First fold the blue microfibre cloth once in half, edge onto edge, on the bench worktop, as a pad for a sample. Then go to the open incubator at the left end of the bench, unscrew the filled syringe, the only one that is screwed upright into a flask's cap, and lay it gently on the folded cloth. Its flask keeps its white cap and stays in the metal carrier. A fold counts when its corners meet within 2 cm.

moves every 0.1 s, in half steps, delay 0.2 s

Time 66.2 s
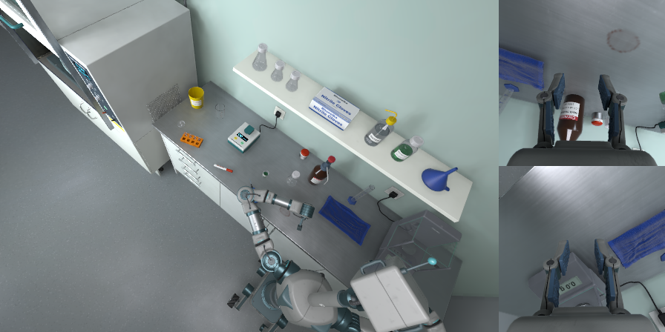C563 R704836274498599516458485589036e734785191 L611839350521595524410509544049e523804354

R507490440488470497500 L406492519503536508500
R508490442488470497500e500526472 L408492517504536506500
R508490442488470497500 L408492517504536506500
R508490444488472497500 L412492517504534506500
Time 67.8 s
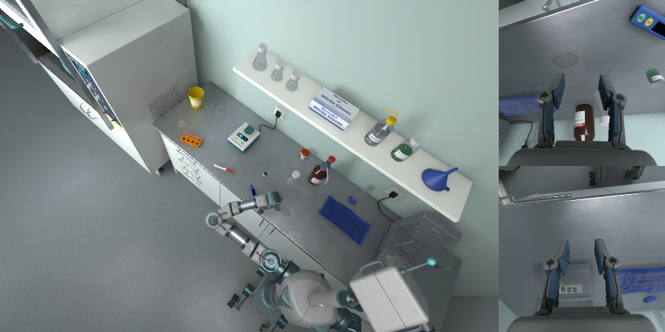C563 R707832251500600500425500566036e733794177 L574836357523596516443500582049e491815327

hold
B498503500
B496508500
R496496498 B494514500
B493519500
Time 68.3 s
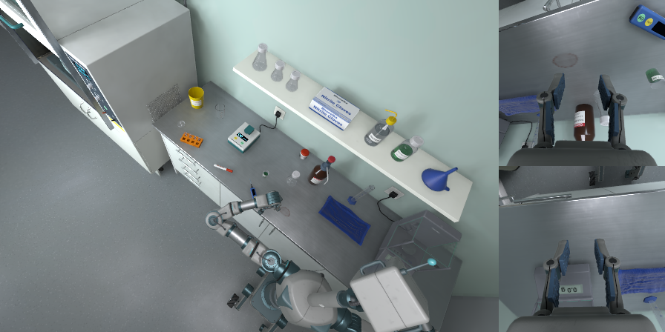C563 R706833251500600500425500566036e731794177 L574836357523596516443500582049e490815327

B491523500
B489527500
B487531500
B486535500
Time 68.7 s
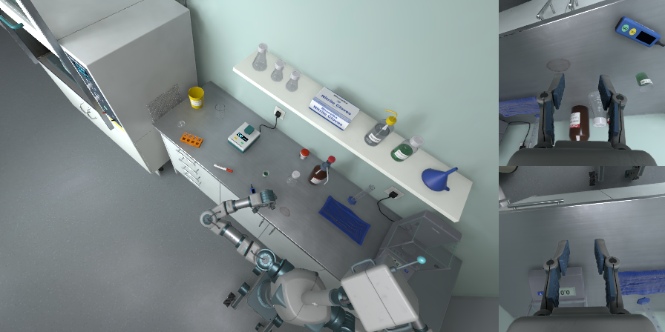C563 R698833253500600500425500566036e724794179 L565836359523596516443500582049e483815328

B484538500
B482542499
B481546499
B480550500
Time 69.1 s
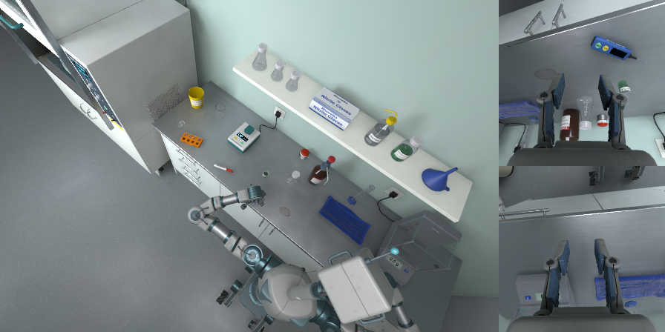C563 R681833257500600500425500566036e709794183 L549836364523596516443500582049e468815333

B478554500
B477556500
B476559500
B475561500
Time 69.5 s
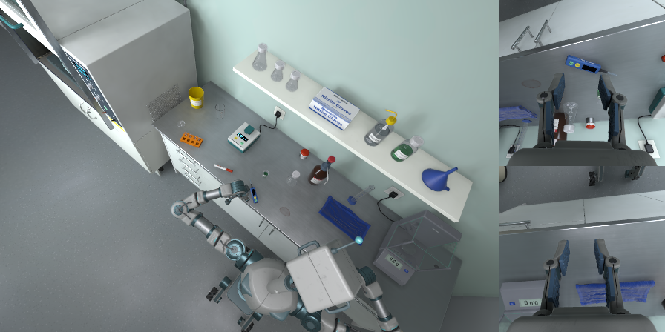C563 R655833264500600500425500566036e680794191 L523836371523596516443500582049e439815340

B474563500
B473565500
B472567500
B472568500
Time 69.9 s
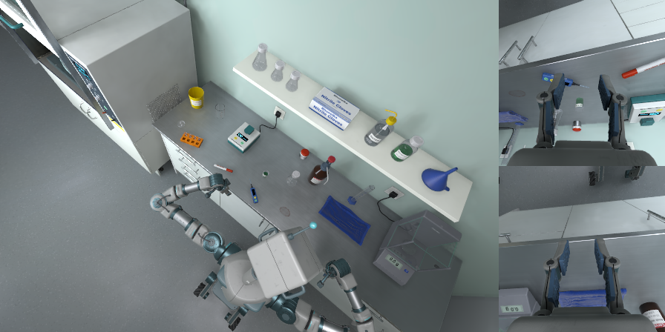C563 R627833272500600500425500566036e652794198 L495836378523596516443500582049e411815348

B471569499
B471570499
B471570500
B471570500
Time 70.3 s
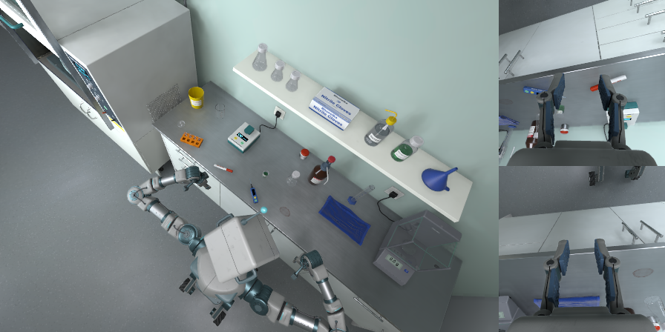C563 R600833279500600500425500566036e629794204 L468836385523596516444500583049e388815354

B471570500
B472570500
B472569500
B472568500
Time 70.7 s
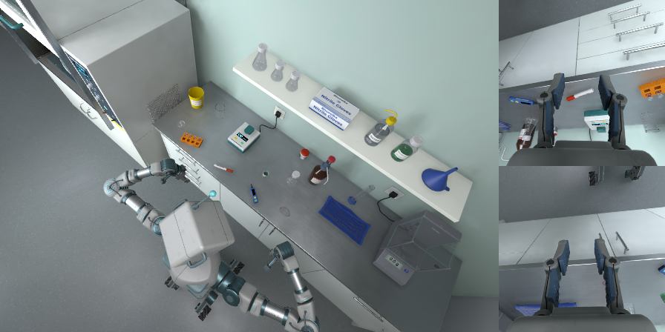C563 R568832287500600500425500566036e597794212 L436836394523596516444500583049e357815363

B473566500
B474564500
B474562499
B475560499
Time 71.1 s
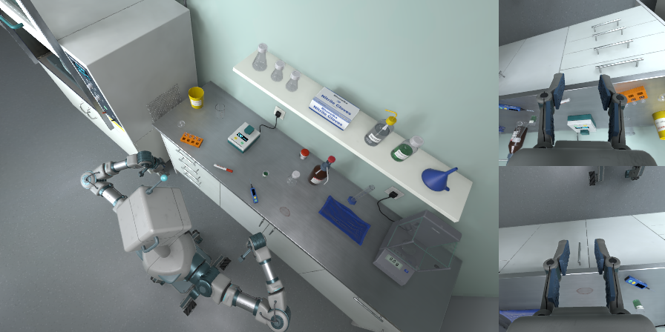C563 R534832297500600500425500566036e560794223 L402836403523596516444500583049e319815373

B476558500
L502496496 B477555500
B478552500
B480549500
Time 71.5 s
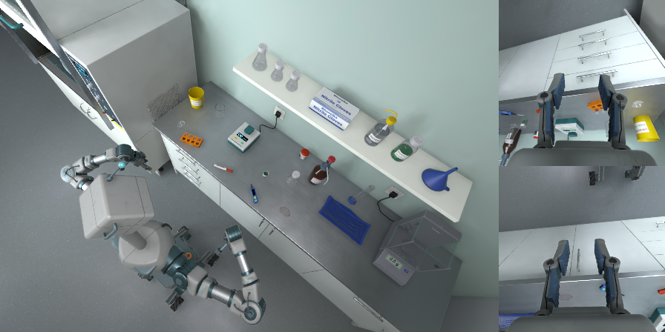C563 R507832303500600500425500566036e533794229 L375836410523596516444500583049e293815380

B482545500
B483541500
B484538500
B486534500
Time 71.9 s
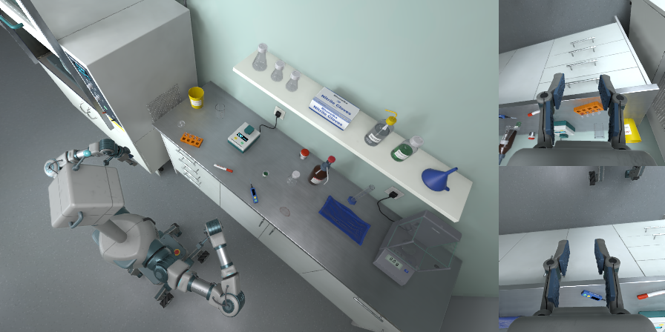C563 R489832308500600500425500566036e517794233 L357836416523596516444500583049e277815385

B488530500
B490525500
B491521500
B493517500
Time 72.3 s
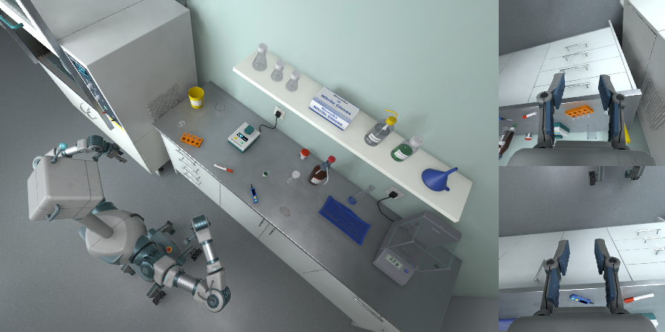C563 R473832313500600500425500566036e499795238 L341836420524596516444500583049e259815390

B495512500
B497507500
B499503500
B500503500
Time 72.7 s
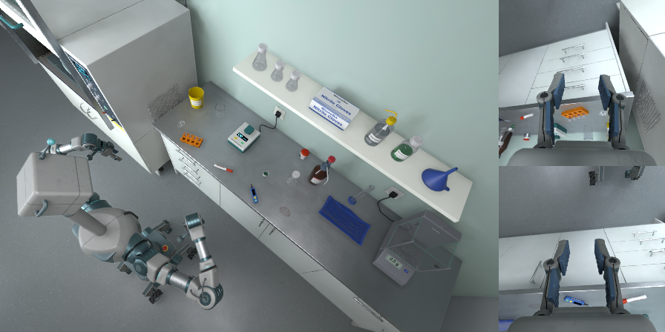C563 R467832314500600500425500566036e493795239 L335836421523596516444500583049e253815392

B501508500
B502515500
B502521500
B502527499
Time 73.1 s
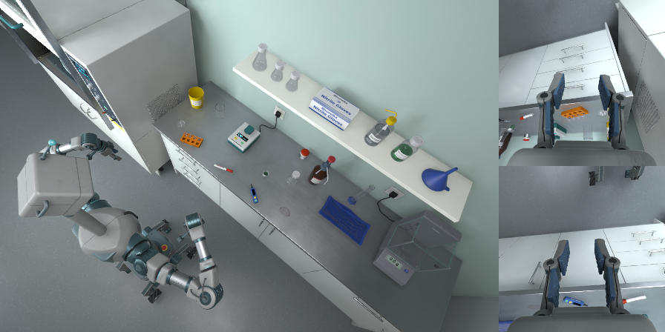C563 R467833315500600500425499566036e492795241 L335836422523596516444500583049e252815392

B503532499
B504537500
B504542500
B505546500
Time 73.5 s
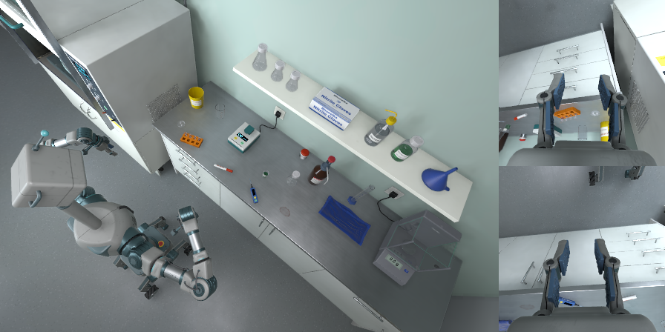C563 R456832325500600500425500566036e481793252 L324836432523596516444500583049e240815402

B505551500
B506555500
B506559499
B506563499
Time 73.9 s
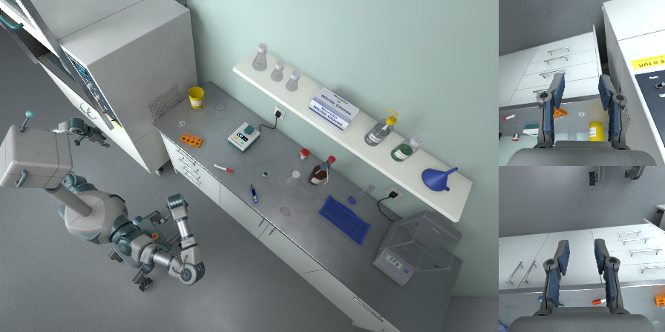C563 R442833338500600500425500566036e469794263 L311836445523596516444500583049e229815413

B506566500
B507568500
B507570500
B507573500
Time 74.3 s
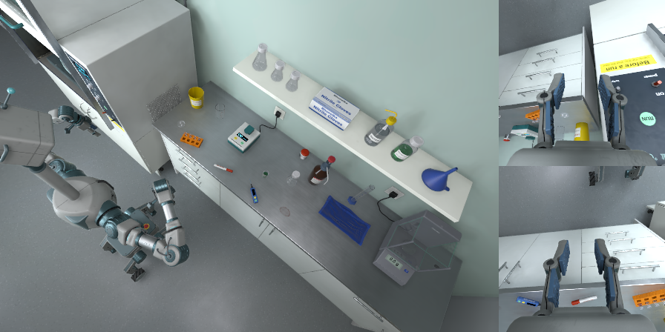C563 R419832359500600500425500566036e444794286 L288836466523596516444500583049e204815437

B507573500
B508574499
B508574499
B507574500
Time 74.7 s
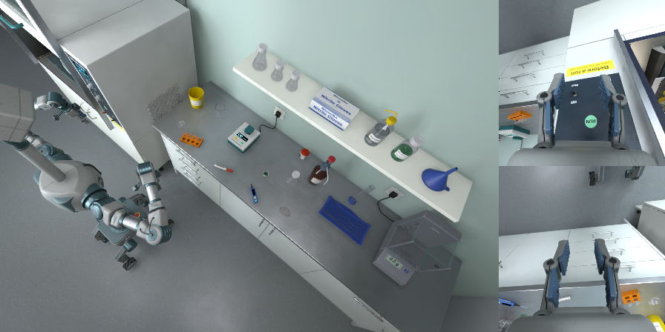C563 R396832381500600500425500566036e421794307 L265836488523596516444500583049e181815459

B507574500
B507572500
B507571500
B507569500
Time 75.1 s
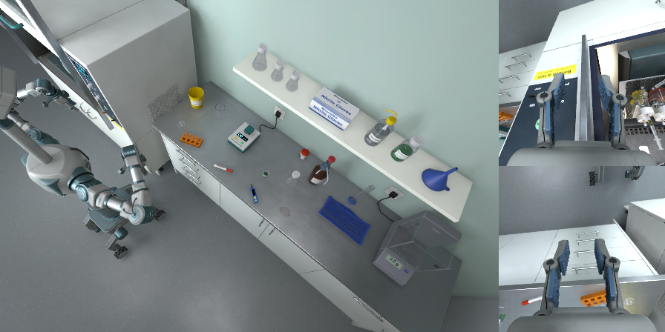C563 R376832400500600500425500567036e404794323 L244836508523596516444500583049e164815476

B507566499
B506562499
B506560500
B506556500
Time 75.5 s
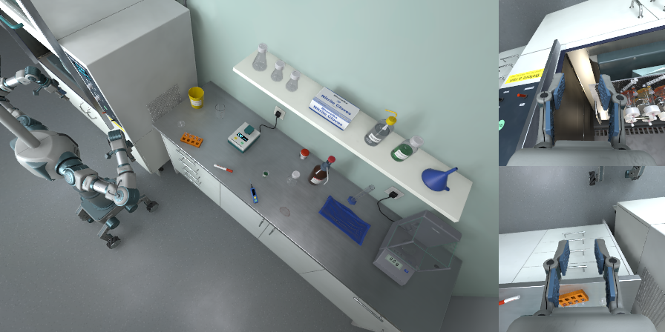C563 R354832421500600500425500567036e382794344 L223836528524596515444500583049e142815496

B505552500
B504547500
B504542500
B504538500
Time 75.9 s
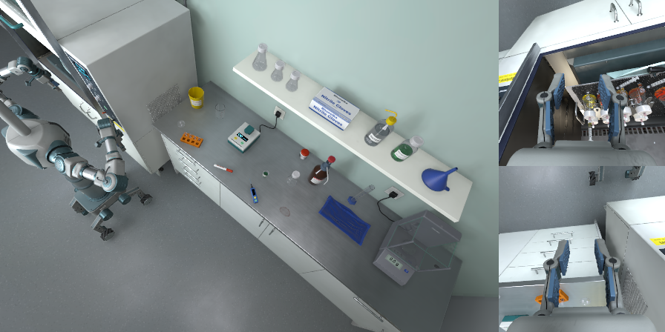C563 R335832439500600500425500567036e360794364 L204837546524596515444500583049e121815517

B503532500
B503527500
B502521500
B502515500
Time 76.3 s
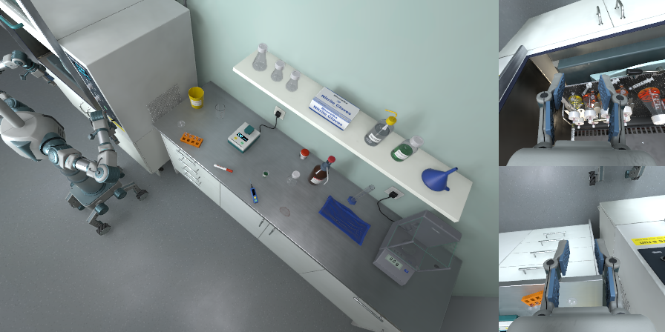C563 R324832448500600500425500567036e350795373 L193837556524596515444500583049e111815527

B501508500
hold
hold
hold
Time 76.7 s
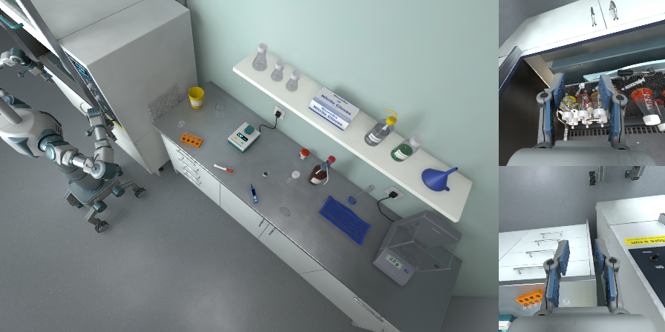C563 R321832452500600500425500567036e347795376 L190836559524596515444500583049e108815530

hold
hold
hold
hold
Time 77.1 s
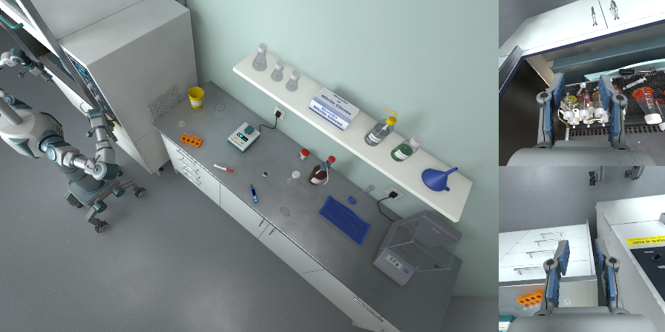C563 R322833451500600500425500567036e347794377 L191836559523596516444500583049e108815530

hold
hold
hold
L522498504498498502500
L547502510498496504500
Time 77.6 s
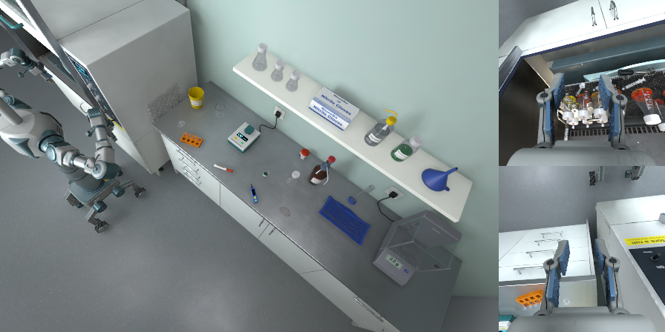C563 R322832451500600500425500567036e347794377 L191836559523596515444500583049e107815529

L573504518495496508500
L589504521493494510500
L598506524493494510500
L602506524493492510500
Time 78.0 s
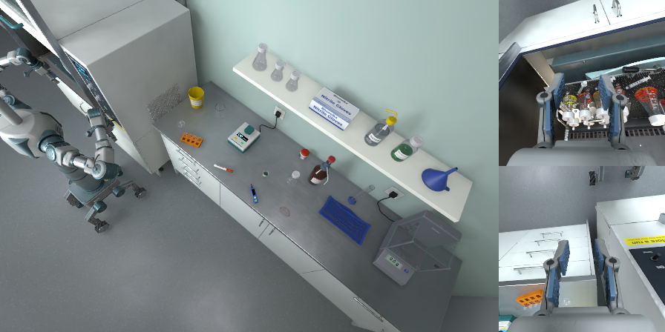C563 R322832451500600500425500567036e347794377 L200837561520597514442500582049e115812539

L600506526493492510500e611480567
L598504528493494508500e610482555
L594502531495494508500e607482542
L588502535495496508500e602488534
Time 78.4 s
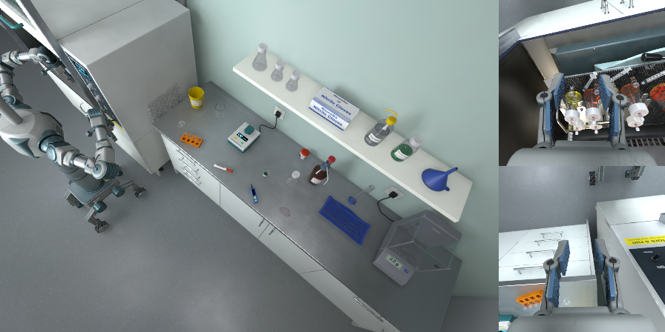C563 R322832451500600500425500567036e347794377 L224839568510599508438500578049e144807559

L579502540495498508500
L573498546496498506500
L564500549496498504500
L556498548498500504500
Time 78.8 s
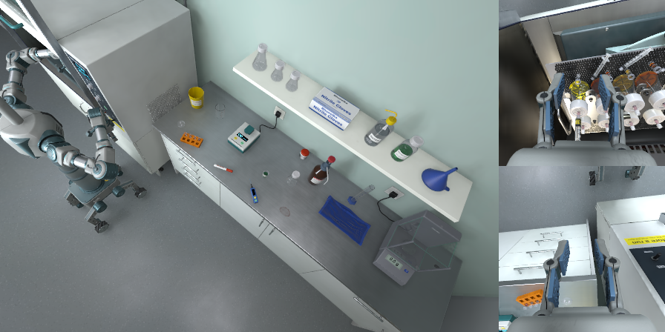C563 R322832451500600500425500567036e347794377 L240840575504600504436500577049e160805564

L547498542498500504500
L536498533
L517496519500500500500
L502496506
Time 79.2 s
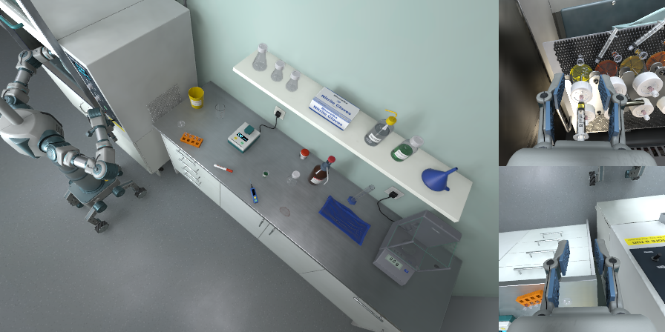C563 R322833451500600500425500567036e347794377 L254841585500600500435500576049e177804566

hold
hold
hold
hold
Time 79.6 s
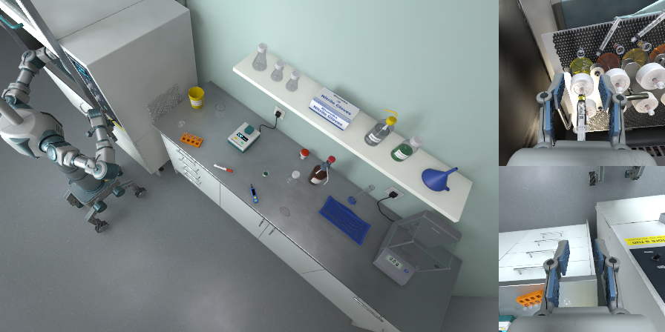C563 R322832451500600500425500567036e347794377 L256841587500600500435500576049e181804566

L496496502
L494496504
hold
L496498500
hold
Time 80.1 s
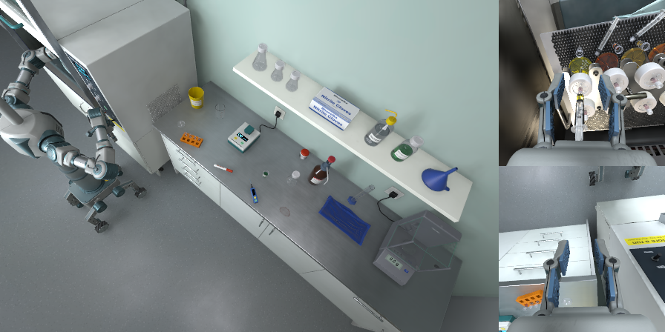C563 R322832451500600500425500567036e347794377 L256841588500600500435500576049e180804566

hold
L506498504
L515498513500500500495
L525498520
L528496522502500500487
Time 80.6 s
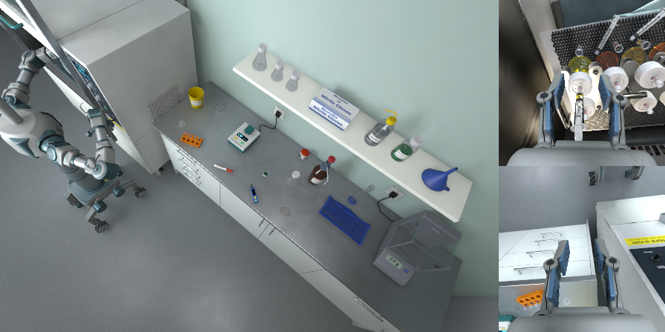C563 R322832451500600500425500567036e347794377 L257841589500600500435500576049e182804566

L526496522
L521496518500500500493
L513498511
L506498506
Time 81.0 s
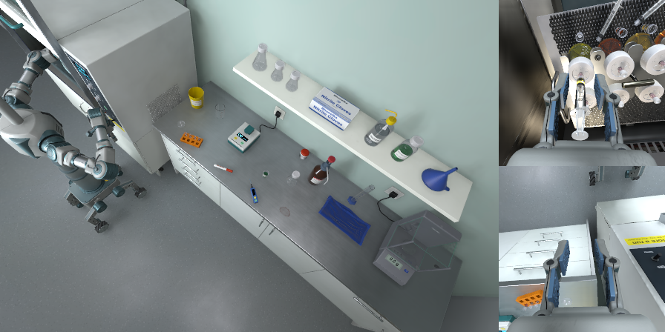C563 R322833451500600500425500567036e347794377 L263841594500600500435500576033e189803565

L502498502502500498500
hold
hold
L496496500500500500488
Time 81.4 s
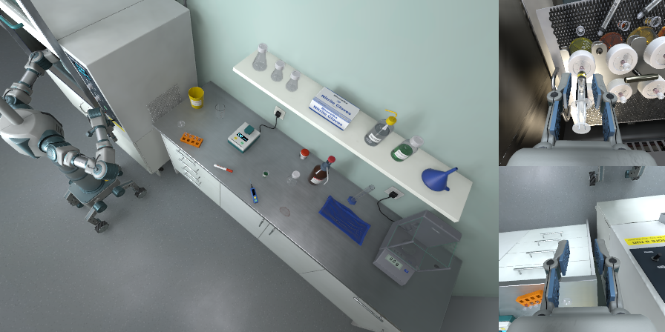C563 R322833451500600500425500567036e347794377 L265841595500600500435500576030e192803565

hold
hold
hold
L496498498500500500491
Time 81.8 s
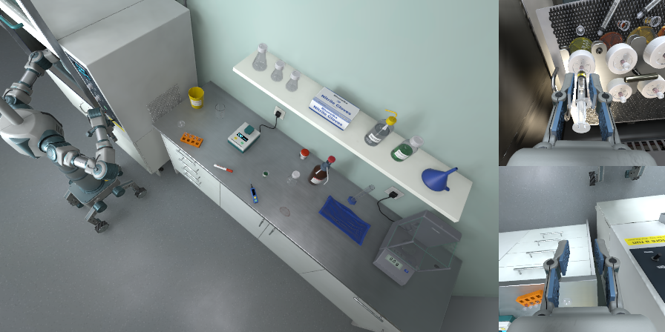C563 R322833451500600500425500567036e347794376 L265841595500600500435500576018e192803565

hold
hold
hold
L496498500500500500495
hold
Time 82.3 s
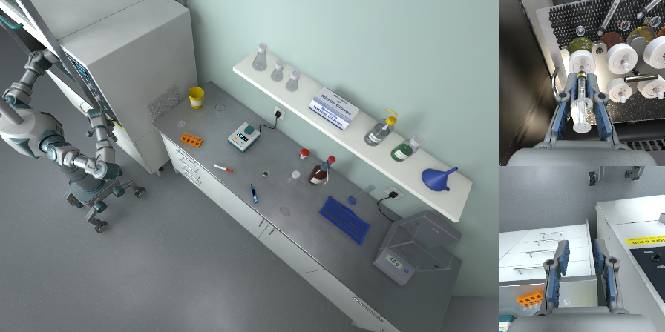C563 R322833451500600500425500567036e347794377 L265841595500600500435500576013e192803565

hold
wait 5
L496498500500482500500
L496498500500458500500
L496498500500432500500
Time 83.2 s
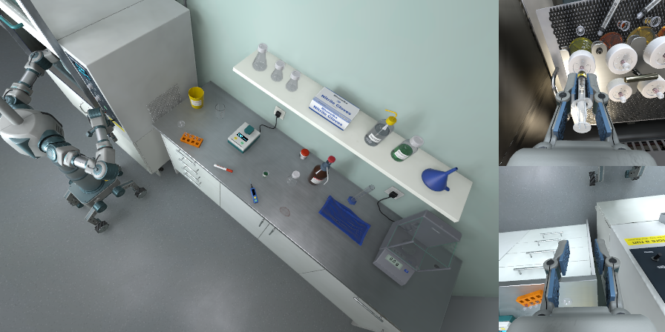C563 R322833451500600500425500567036e347794377 L265841595500600500435500576012e192803565

L496498498500412498500
Re502500504 L496498498500402498500e502494498
L496498498498398498500
L498498498498398500500
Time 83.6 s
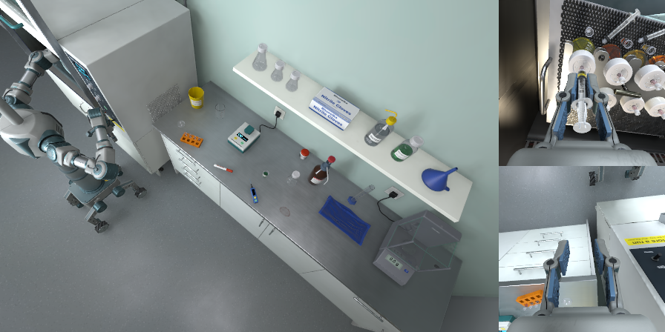C563 R322833451500600500425500567036e347794377 L265841595500600500408499539012e192803565

L498498498498398500500
L498498498500398498500
L498498498500398498500
L500498500500400498500
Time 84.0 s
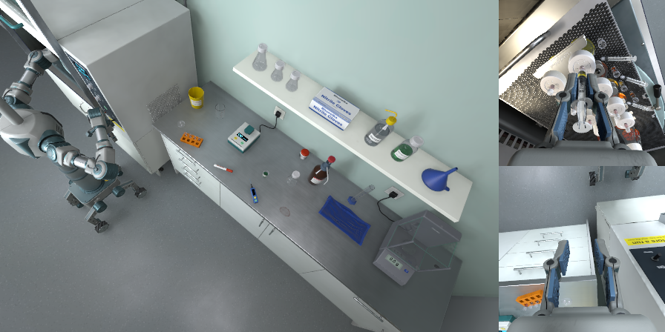C563 R322832451500600500425500567036e347794377 L264841595499600500406499466012e192802565

L500498500500400498500
L500498500500398498500
L498498500500398498500
L498498500500398498500e500492498
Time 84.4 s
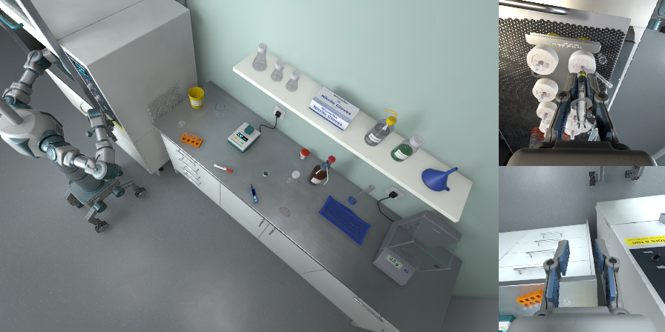C563 R322832451500600500425500567036e347794377 L264840595499600500454500411012e192801565

L498498500500398498500
L498498500500400498500
L498498500500398500500
L498498500498398500500
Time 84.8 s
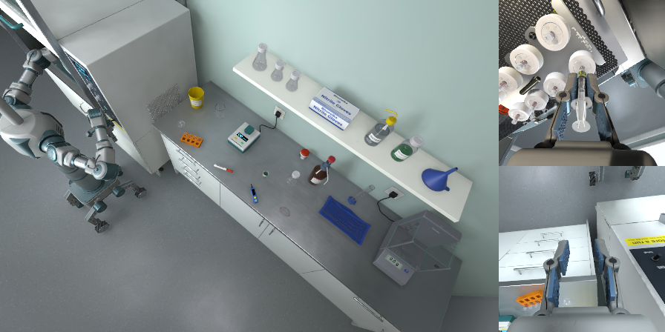C563 R322833451500600500425500567036e347795377 L264840595500600500536500407012e191800564

L498498500498402498500
L498498500500418498500
L498498500500438500500
L496498500500466500500
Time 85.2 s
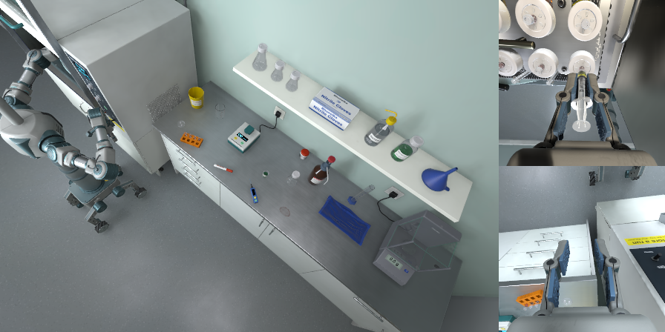C563 R322833451500600500425500567036e347795377 L265840595500600499589500455012e191800564

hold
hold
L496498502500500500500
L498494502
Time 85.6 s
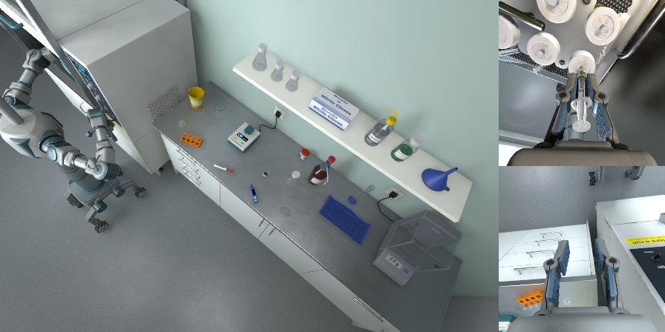C563 R322833451500600500425500567036e347795377 L265840595500600500597500475012e191799564

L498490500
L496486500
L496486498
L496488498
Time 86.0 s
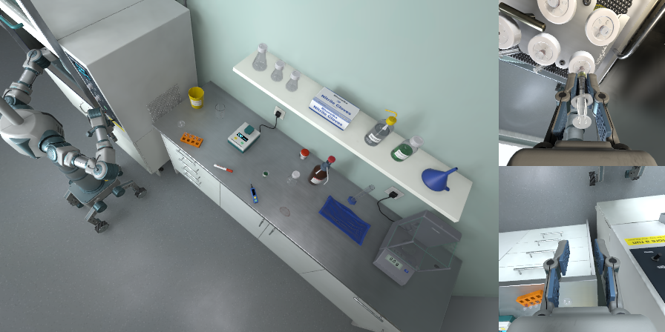C563 R322833451500600500425500567036e347795377 L265839595500600500597500475013e192799564

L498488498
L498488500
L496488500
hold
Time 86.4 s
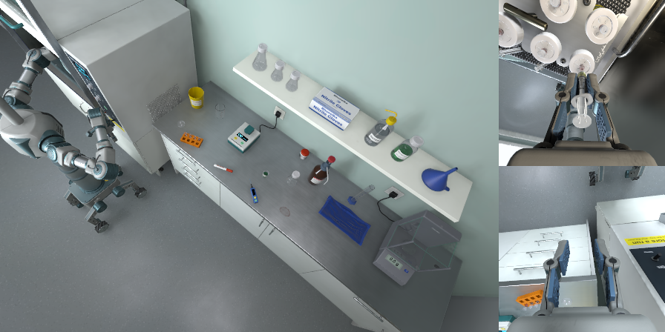C563 R322833451500600500425500567036e347795377 L265837595500600500597500475014e192798564

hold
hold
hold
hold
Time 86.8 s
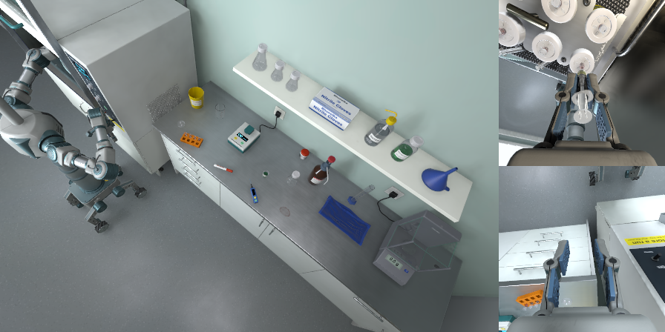C563 R322832451500600500425500567036e347795377 L264836595500600500597500475013e192798564

L498496498
hold
hold
hold
